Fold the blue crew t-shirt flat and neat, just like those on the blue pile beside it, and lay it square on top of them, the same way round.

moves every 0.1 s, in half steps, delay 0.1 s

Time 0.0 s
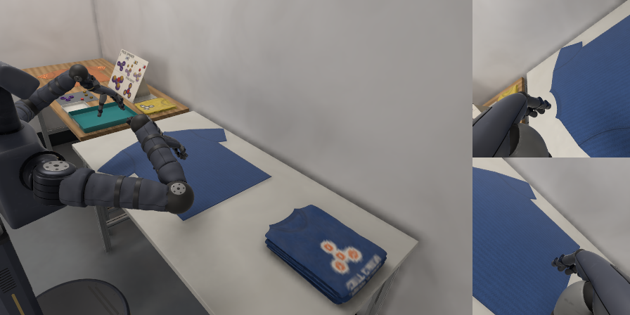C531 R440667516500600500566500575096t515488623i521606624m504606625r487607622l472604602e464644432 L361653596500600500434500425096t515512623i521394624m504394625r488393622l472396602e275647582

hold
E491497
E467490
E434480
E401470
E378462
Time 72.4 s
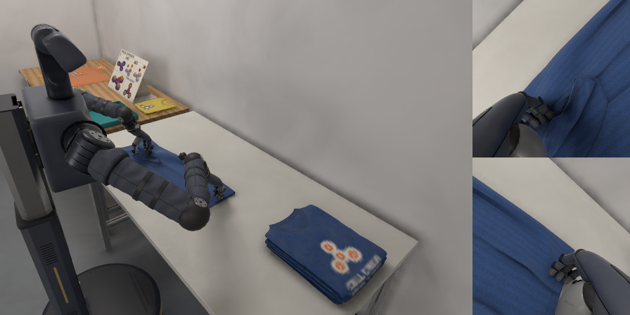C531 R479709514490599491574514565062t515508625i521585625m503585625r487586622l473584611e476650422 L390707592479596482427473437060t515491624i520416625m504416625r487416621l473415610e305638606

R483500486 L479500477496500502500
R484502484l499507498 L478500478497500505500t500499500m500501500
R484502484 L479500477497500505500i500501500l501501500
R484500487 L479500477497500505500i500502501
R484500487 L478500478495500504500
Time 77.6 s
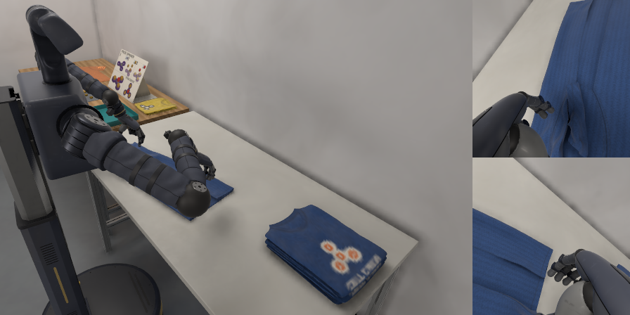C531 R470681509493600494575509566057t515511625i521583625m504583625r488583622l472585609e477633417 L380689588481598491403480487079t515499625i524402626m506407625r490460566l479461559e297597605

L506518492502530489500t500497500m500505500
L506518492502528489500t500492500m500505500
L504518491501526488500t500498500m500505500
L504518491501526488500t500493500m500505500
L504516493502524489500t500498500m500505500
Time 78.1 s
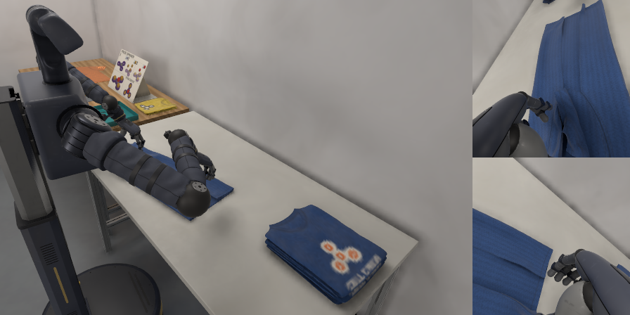C531 R470681509493600494575509566057t515511625i521583625m504583625r488583622l472585609e477633417 L381694585490599497401491514070t515491625i523398625m506415625r490460566l479461559e298599606

L504514493502524489500m500505500
L503514492501522491500t500498500m500505500
L502514494500518493500m500505500
L503510495500516493500m500503500
L502508497502514494500t500498500
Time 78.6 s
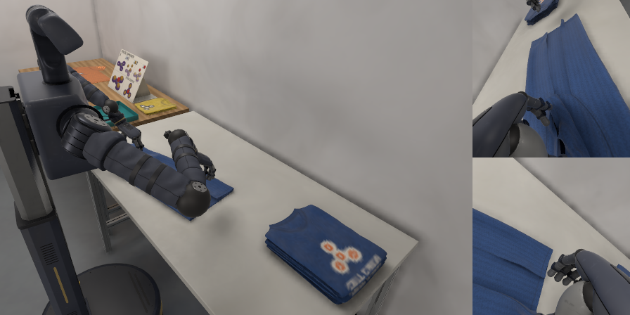C531 R470681509493600494575509566057t515511625i521583625m504583625r488583622l472585609e477633417 L383698584498600499406499533062t515487625i523398625m506423625r490460566l479461559e298603606

L501504498
Lt500498500
Lt500498500
Lt500497500
hold
Lt500495499i500502501m500504499r500499499
Lt500500499i501500500m500500499r500499500
Lt499500500i501509500m500499500
Lt500501500i500509499
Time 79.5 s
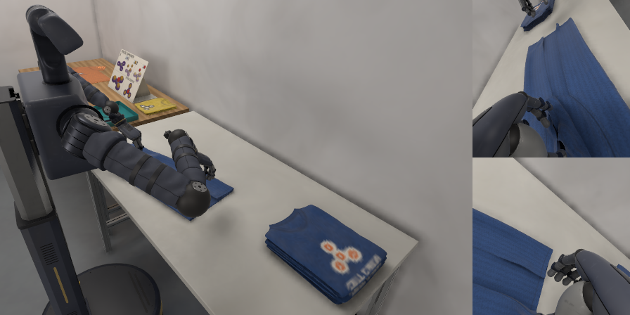C531 R470681509493600494575509566057t515511625i521583625m504583625r488583622l472585609e477633417 L383699583500600500407500537054t515481624i523399626m506426625r490460565l479461559e298604606

Li500509499
Li500510499
Li500513500
Li500513500
Lt501489498i500503500m500507498r500500499l500499499
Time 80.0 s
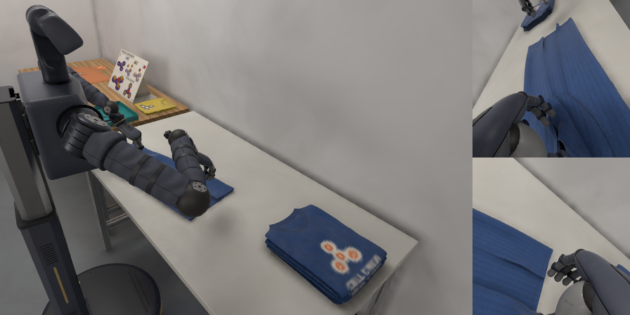C531 R470681509493600494575509566057t515511625i521583625m504583625r488583622l472585609e477633417 L383699583500600500407500537047t515482624i524416625m506424625r490459566l479461559e298604606

L500502500t500499500i500503500m500501500r499500500l500499500
L500508500t500496500i500503500m500503500
L500512500t499505501m500498501
L500512500t499502500i500501500r500500501
L501510498i500502500
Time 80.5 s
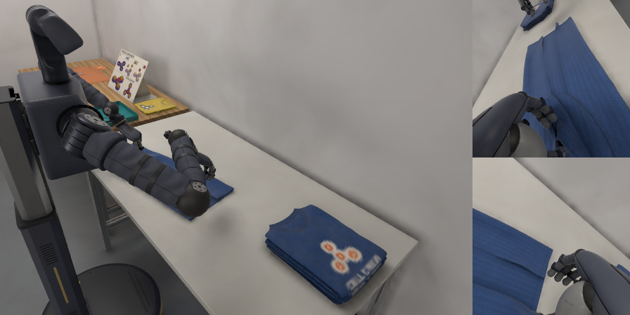C531 R470681509493600494575509566057t515511625i521583625m504583625r488583622l472585609e477633417 L383700583500600500407500537037t515478624i524424625m506427625r490459566l479460559e298606606

L503510499i500501500m500501500
L502510501t500497500
L500510500t500500501
L500510500t500497500i500502500m500501500r500500499
L500510500t500501500i500501500m500500501
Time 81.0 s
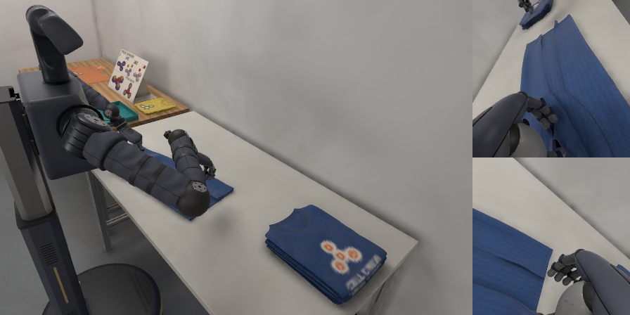C531 R470681509493600494575509566057t515511625i521583625m504583625r488583622l472585609e477633417 L383703583500600500407500537037t515479624i524426625m506427625r490460566l479460559e298609606

L500510500i500501500
L500510500
L500510500m500500499
L500510500
L500510500
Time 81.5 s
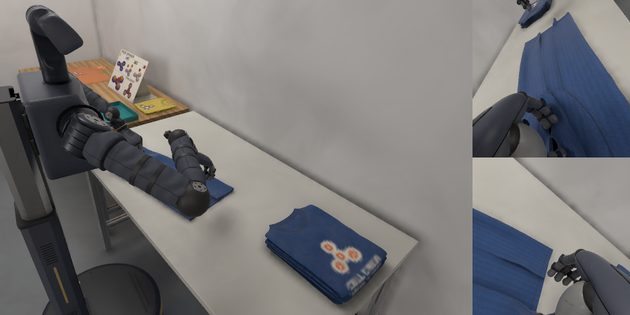C531 R470681509493600494575509566057t515511625i521583625m504583625r488583622l472585609e477633417 L383706584500600500407500537037t515480624i524427625m506427626r490460566l479460559e298611606

L500510500
L500506500
L500502500
hold
hold
L500502500502500501500t500499500
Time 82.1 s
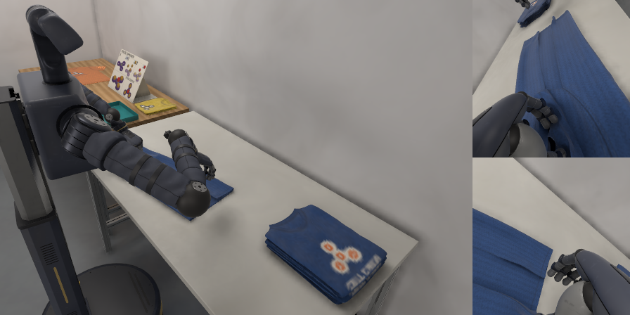C531 R470681509493600494575509566057t515511625i521583625m504583625r488583622l472585609e477633417 L383708584500600500407500537037t515480624i524427625m506427625r490460566l479460559e299613606

Lt501490498i500504499m500504499r500500499l500500499
L503502499t502479495i499510498m500509497r500500497l500500498
Lt503469489i498516496m499515495l501500497
L500500500t502476491i499513497m499513496r500500497
Lt501489497m500507499r500500497l501499498
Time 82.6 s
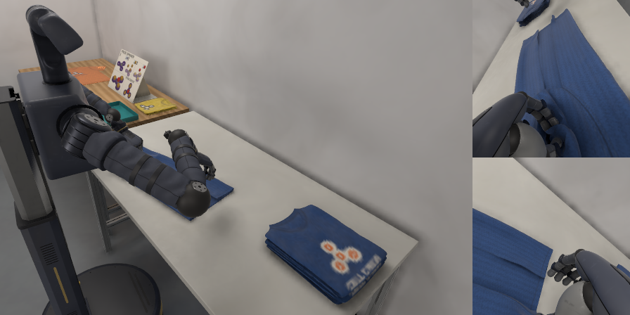C531 R470681509493600494575509566057t515511625i521583625m504583625r488583622l472585609e477633417 L384709584500600501407499537008t516460619i523437623m506436622r490460563l478460557e299614605

Lt500499502i500504500m500502501l501500498
Lt499502502i500503500m500501501r500500497l500500498
Lt499505503i500503501m500501501l500500498
Lt499505502i500502500
Lt499506502i500500501m500499501r500500501l501500500
